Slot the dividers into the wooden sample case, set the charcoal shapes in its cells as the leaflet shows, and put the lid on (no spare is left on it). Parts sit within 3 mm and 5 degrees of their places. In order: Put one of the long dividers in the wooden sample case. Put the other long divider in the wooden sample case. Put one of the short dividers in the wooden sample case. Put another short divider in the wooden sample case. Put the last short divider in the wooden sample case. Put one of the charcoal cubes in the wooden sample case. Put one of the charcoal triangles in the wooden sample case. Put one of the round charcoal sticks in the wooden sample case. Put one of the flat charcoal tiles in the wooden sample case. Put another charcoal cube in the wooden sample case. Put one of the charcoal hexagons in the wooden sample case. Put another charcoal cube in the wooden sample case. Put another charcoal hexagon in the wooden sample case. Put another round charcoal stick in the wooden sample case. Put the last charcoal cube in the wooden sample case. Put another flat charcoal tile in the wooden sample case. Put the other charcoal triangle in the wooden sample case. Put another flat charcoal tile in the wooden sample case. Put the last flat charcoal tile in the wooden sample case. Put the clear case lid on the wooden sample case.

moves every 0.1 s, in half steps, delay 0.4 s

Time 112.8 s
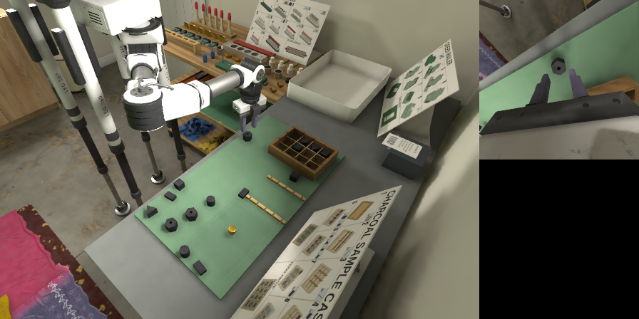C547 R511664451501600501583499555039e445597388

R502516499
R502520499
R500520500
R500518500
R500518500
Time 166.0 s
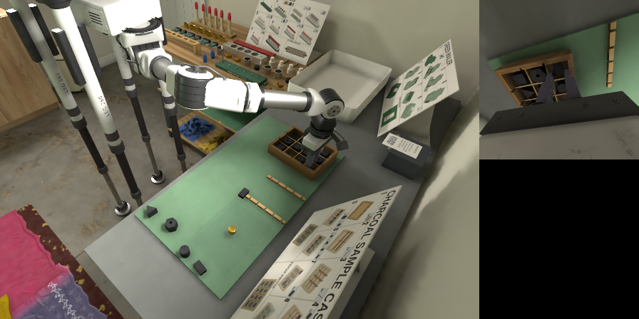C547 R562664411500600500430500429022e472590401

R390502462500514502500
R390500462500514502500
R390500462500514502500
R390500462502514500500
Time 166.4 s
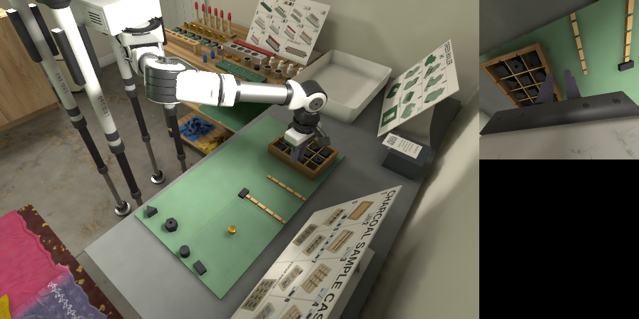C547 R545656405501600500424501435022e456583394

R392502462502512500500e392496495
R392502462502512500500e388522494
R392500462500514502500e389524500
R390500462500514502500
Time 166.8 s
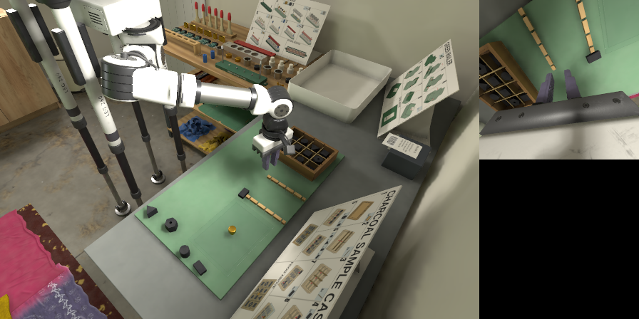C547 R523656397500600500418500443022e434578390

R390500462500514502500
R392500462502514500500
R392500462502514500500
R392500462500514500500
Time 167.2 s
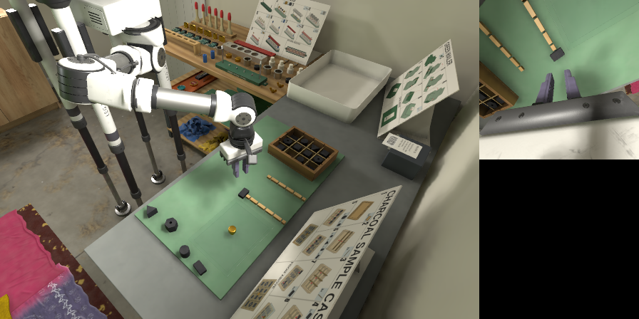C547 R501656389501600500413501451022e411580390

R389500464500514502500
R391502464500512502500
R392502462500512500500
R394506462500514500500
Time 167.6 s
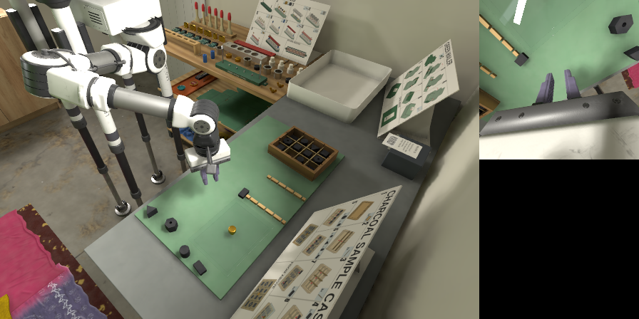C547 R479656381501600500408501460022e390579396

R405516467500514500500
R422530473500510502500
R447536481500506502500
R468536488500506502500
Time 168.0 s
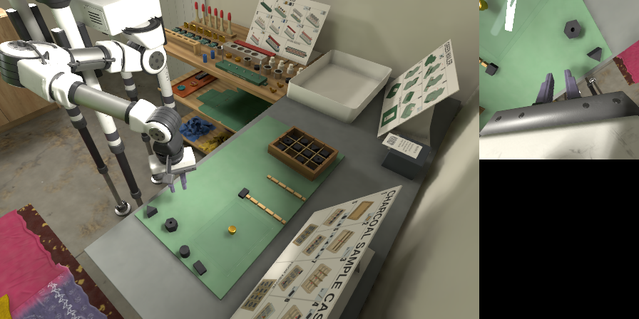C547 R457656374501600500405501468022e373579406

R487522495
hold
R500500500
hold
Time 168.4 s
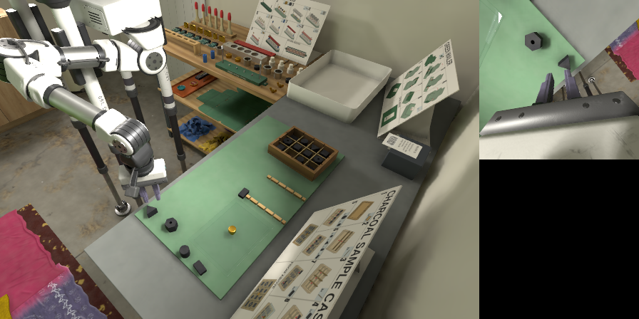C547 R441661368501600500403500476022e364581413

R500500500500500500516
hold
hold
hold
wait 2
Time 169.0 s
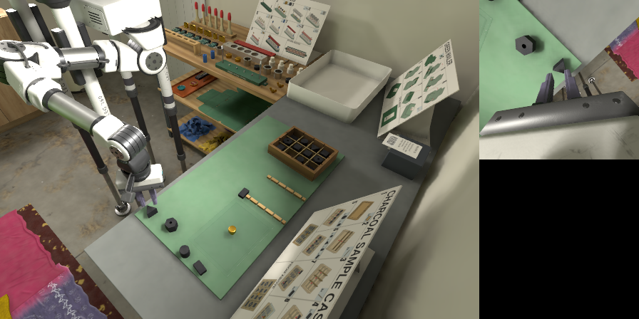C547 R439664368500600499403500477022e363582413

R500502500
R500508500
R502516500
R502520500
R500520500
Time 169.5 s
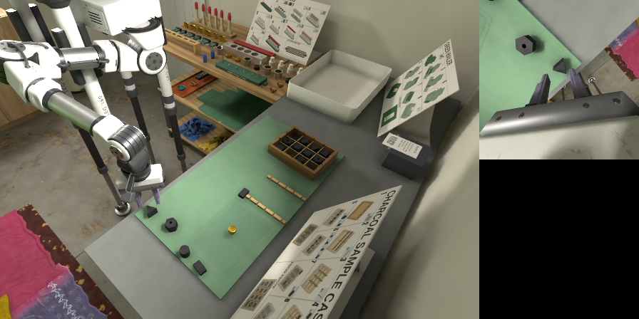C547 R439664368500600500403500477038e363582413

R500520500
R500520500
R500518498500500498500
R498518500
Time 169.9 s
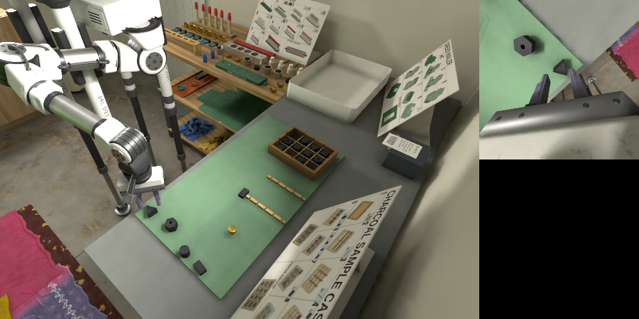C547 R439667368500600500403500477038e363584412

R498512500
hold
hold
hold
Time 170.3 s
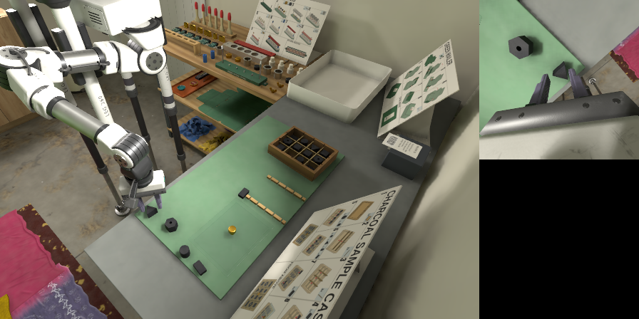C547 R439671367500600500403500477038e363586411

R500500500500500500488
hold
hold
hold
R500490500
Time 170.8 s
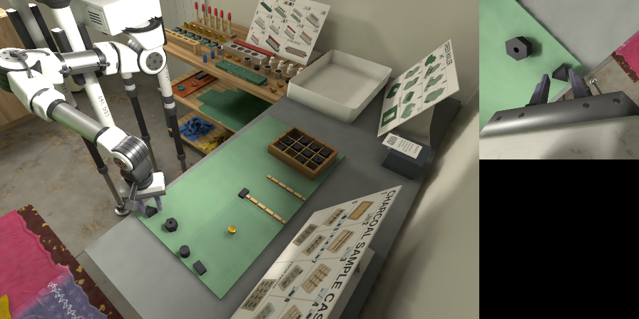C547 R439672367501600500403501477038e363587411

R500474500
R500454500e498484508
R502438500
R515430508500498500500
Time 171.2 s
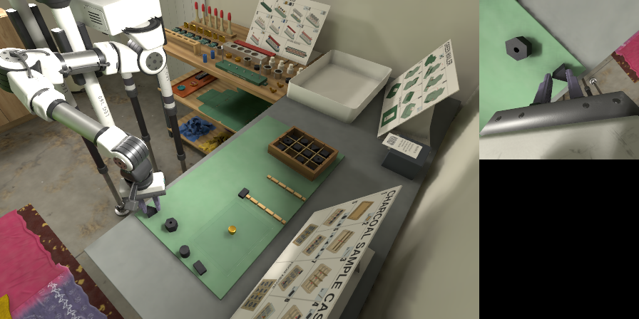C547 R439672367501600500403501477028e363587411

R537426519500492500500
R562440533500488500500
R586462545500486500500e544482469
R600484555502486500500e553518451
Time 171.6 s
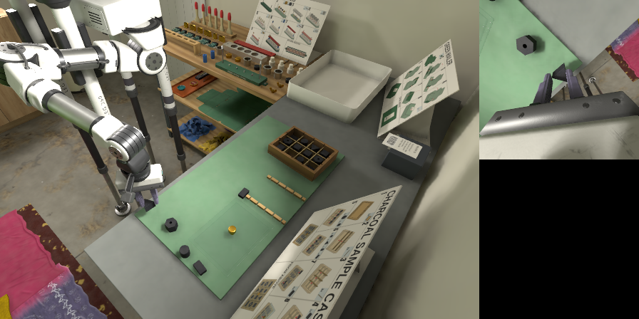C547 R439662367501600500403501477028e363583413

R605494558502484500500e563528443
R605500558500484500500
R605500558500486500500
R605502558500486500500
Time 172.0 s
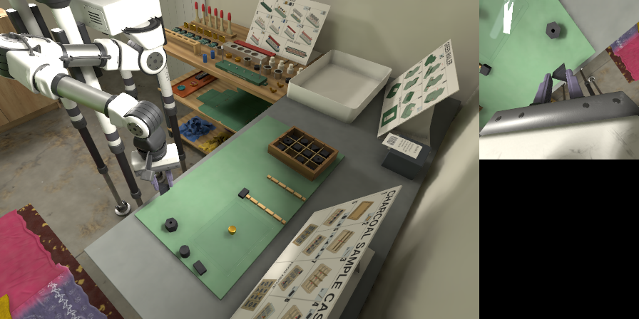C547 R453652375501600500405501469028e368577411

R604500555500486500500
R604500555500484500500
R605500558500484498500
R605500558500486498500
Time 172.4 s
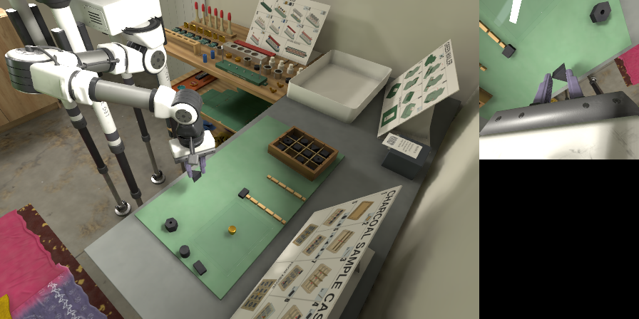C547 R474651387500600500409500460028e382580400

R604500557500486498500
R604500555500486500500
R606500556500484500500
R605500558500486500500
